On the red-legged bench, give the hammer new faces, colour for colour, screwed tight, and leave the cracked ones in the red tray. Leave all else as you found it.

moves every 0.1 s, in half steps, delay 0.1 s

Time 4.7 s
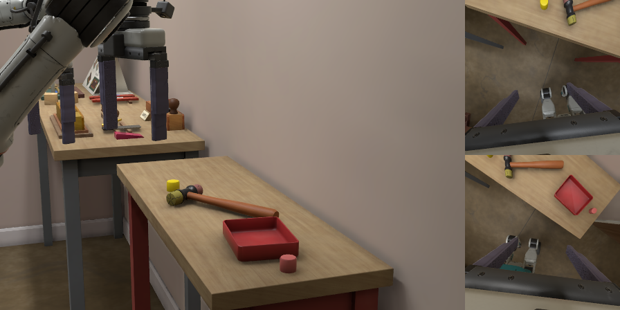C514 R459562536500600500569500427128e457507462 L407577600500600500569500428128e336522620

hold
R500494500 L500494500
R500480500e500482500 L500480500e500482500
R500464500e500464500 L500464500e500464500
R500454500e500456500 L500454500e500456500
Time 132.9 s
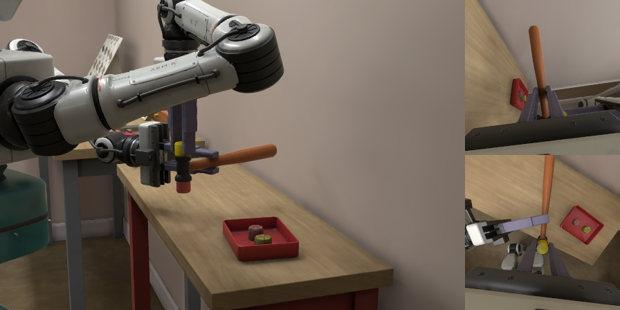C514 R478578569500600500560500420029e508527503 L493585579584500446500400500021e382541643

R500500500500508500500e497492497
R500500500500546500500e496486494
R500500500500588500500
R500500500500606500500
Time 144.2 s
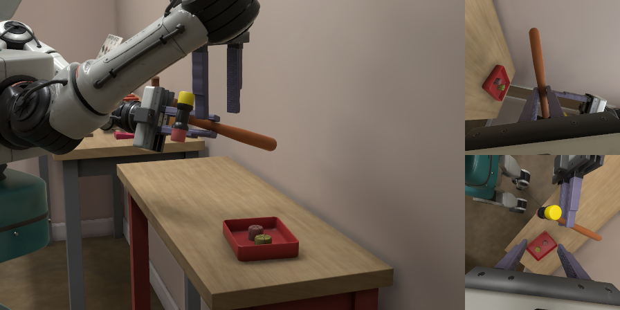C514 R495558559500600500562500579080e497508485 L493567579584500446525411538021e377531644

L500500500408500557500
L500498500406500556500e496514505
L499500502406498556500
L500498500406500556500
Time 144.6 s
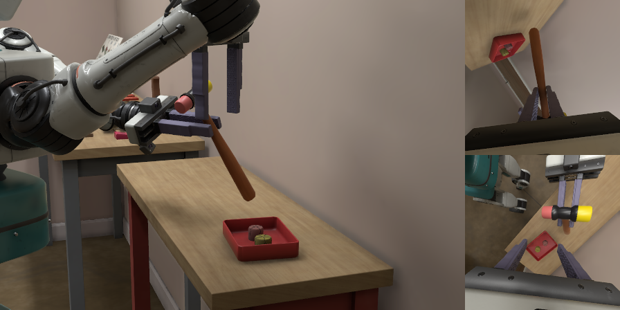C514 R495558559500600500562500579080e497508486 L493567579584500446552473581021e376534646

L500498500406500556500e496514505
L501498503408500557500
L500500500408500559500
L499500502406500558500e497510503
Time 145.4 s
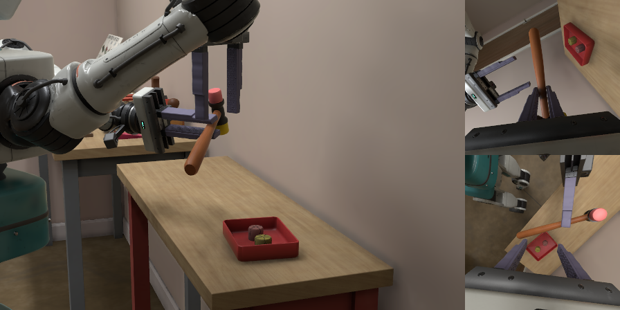C514 R495558559500600500562500579080e497508486 L493567579585500447512597521021e374541648

L498516506490490518500
L498520506492488518500
L498522506491488520500
L497520508491488520500
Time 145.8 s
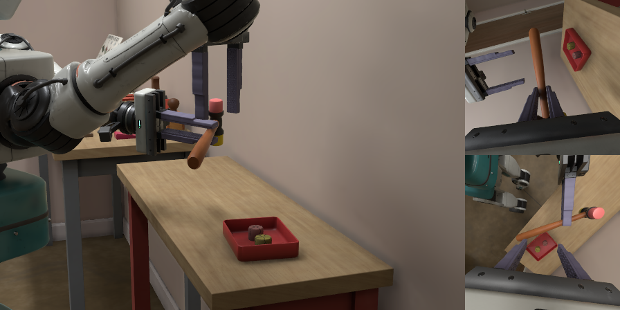C514 R495558559500600500562500579080e497508486 L493571581589509454497599512021e373538648

L497522509490486522500
L497522509490486522500
L497522508493486521500
L497520508491486520500
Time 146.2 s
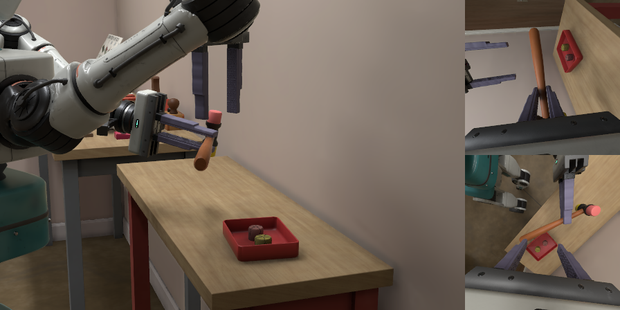C514 R495558559500600500562500579080e497508486 L492576583590520462480598504021e376526644

L497520509491486520500e513452469
L497522509491486520500e513454469
L497522509491486520500e513460469
L497520509491488520500
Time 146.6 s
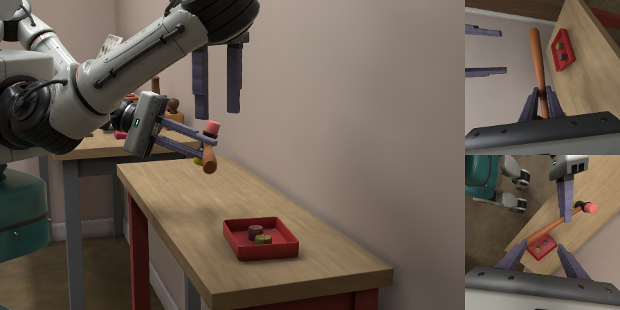C514 R495558559500600500562500579080e497508486 L492581585590532471465593494021e379516637

L495520509491488520500
L497520509491486520500
L497520509491486520500
L497518509491486520500
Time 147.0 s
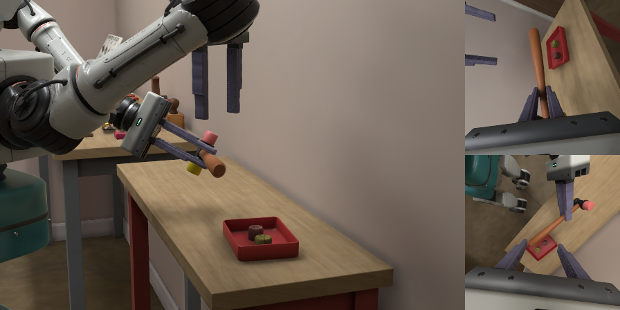C514 R495558559500600500562500579080e497508486 L491586587587544477452586484021e381509631

L496518511491486520500
L497518509491486520500
L498516512491486520500
L499514510492488518500
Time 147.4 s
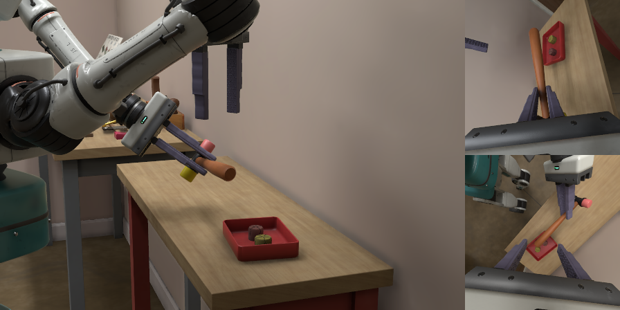C514 R495558559500600500562500579080e497508486 L490590589581556482441576472021e384503623

L498508506496494511500
L497502501499498504500
L499498502
hold
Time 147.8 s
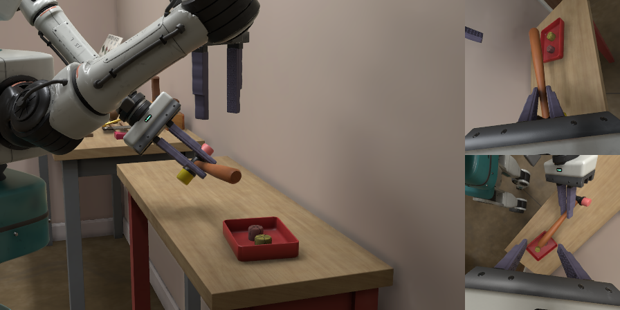C514 R495558559500600500562500579080e497508486 L490592590577561484437571467021e385500618

hold
hold
Le497510516
L500500500e496516524
Le496518524
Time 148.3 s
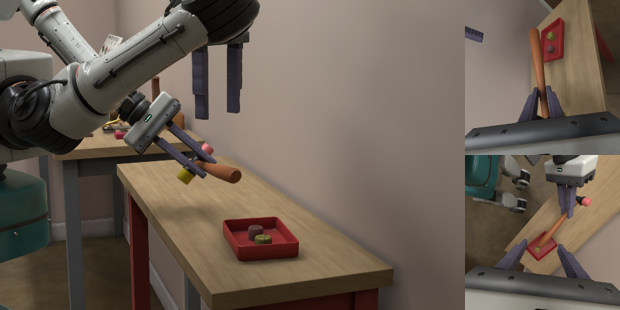C514 R495558559500600500562500579080e497508486 L490592590577561484437571468021e385500619

Le494518523
Le494518523
Le493520525
Le493522527
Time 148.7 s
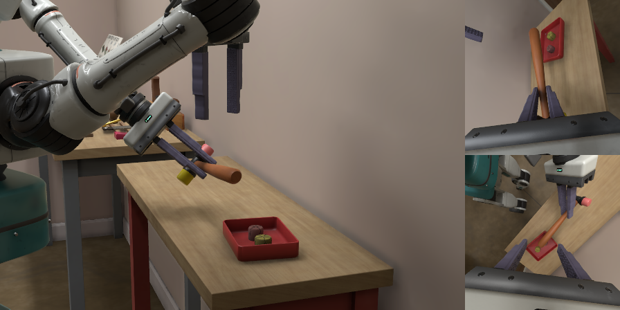C514 R495558559500600500562500579080e497508486 L490592590577561484437571467021e384504624

Le491528531
Le493532533
Le492538535
Le491546539
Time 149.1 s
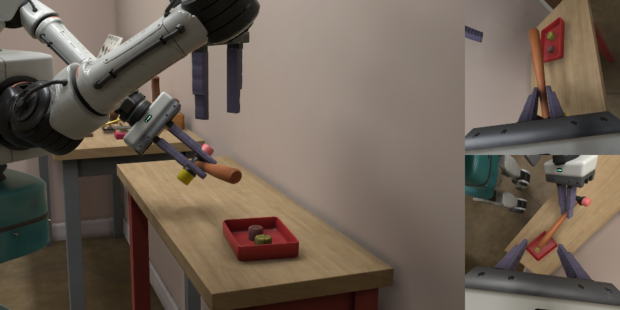C514 R495558559500600500562500579080e497508486 L490592590577561484437571467021e382509630

Le491554539
L501498498e490564541
Le488570540
L500498500e489576537
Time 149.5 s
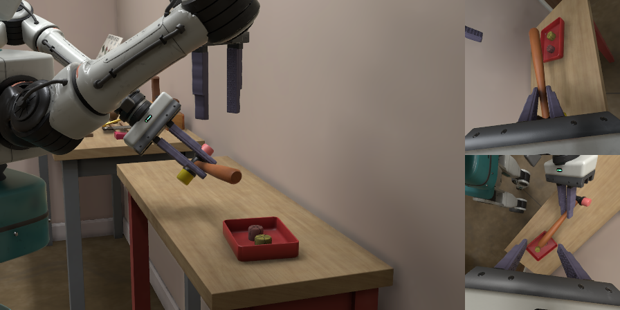C514 R495558559500600500562500579080e497508486 L490592590577562484437571467021e380520638

Le491582531
Le494586523
Le494586517
Le496592511
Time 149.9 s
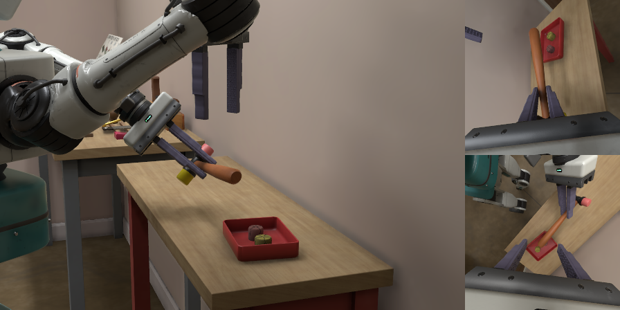C514 R495558559500600500562500579080e497508486 L490592590577562484437571468021e378537645

Le496590505
L499502504496498505500e501564498
L499510508494492513500
L499514510492486518500
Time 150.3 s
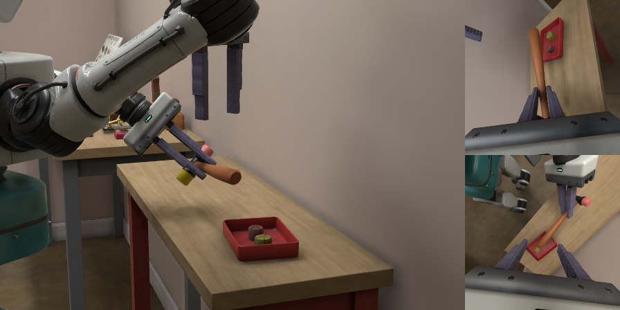C514 R495558559500600500562500579080e497508486 L490593591576563484436569467021e378555646

L498518512491486520500
L498514512491486520500
L499514515491486520500
L500514513491486520500
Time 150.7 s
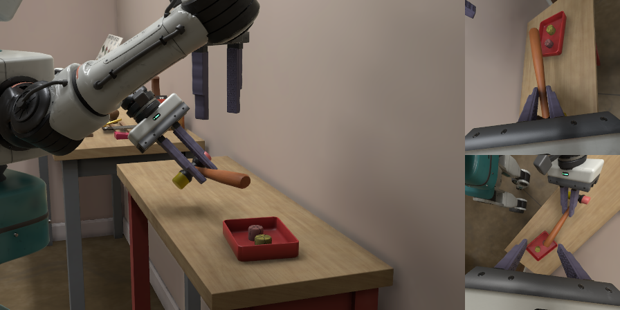C514 R495558559500600500562500579080e497508486 L490596594567573487431557455021e382553644

L499514515491486520500
L499512515491486520500
L500510517491486520500
L501510515492488518500
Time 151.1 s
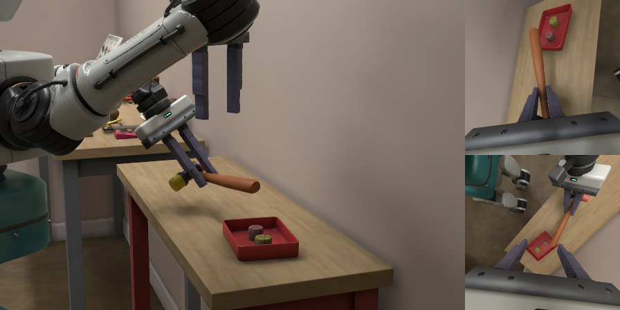C514 R495558559500600500562500579080e497508486 L489600597556582489428542444021e386552641

L499512516492488518500
L499512516491486520500
L500512517491486520500
L501512515491486520500
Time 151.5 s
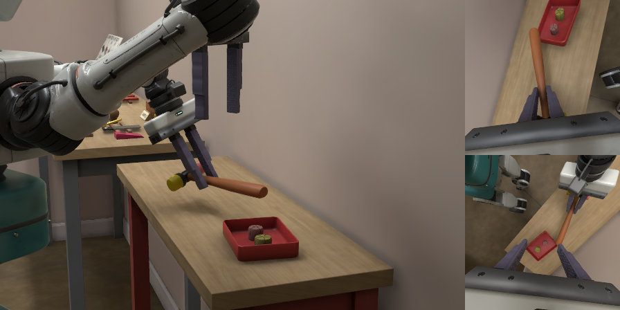C514 R495558559500600500562500579080e497508486 L489602600544589488429526435021e391551637

L501512515491486520500
L499510515492486518500
L500510513492486518500
L500514513492486518500
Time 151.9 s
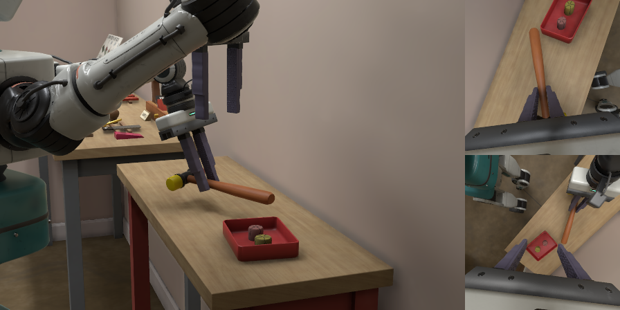C514 R495558559500600500562500579080e497508486 L490605604531594485433511426021e396550632

L499518510495488515500
L499524508497494509500
L501530504499498504500
L501530503
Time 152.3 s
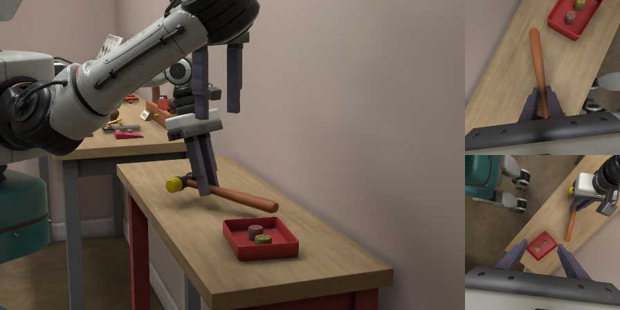C514 R495558559500600500562500579080e497508486 L489609606521596483439499421021e401551627

L499526502
L500516500
hold
L500500500
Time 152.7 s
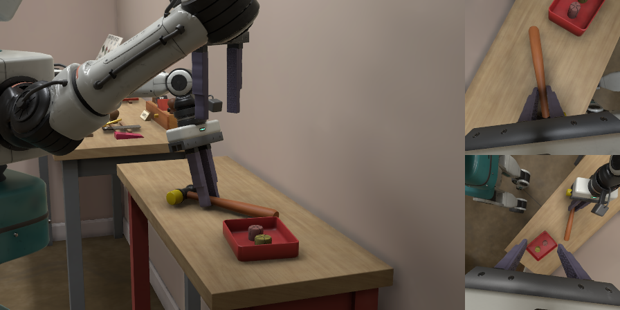C514 R495558559500600500562500579080e497508486 L490615606522596482439499421021e400555627

hold
L498500499499500502523
hold
hold
